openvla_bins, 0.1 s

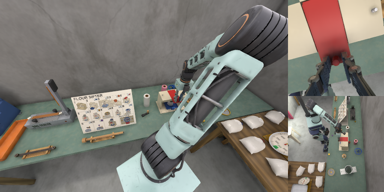R 264 24 747, 1 69 73, 98 -15 14, 27. Base. Camera 728, 0 -69 -73

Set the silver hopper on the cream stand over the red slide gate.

128 126 126 128 128 128 50 128 128 128
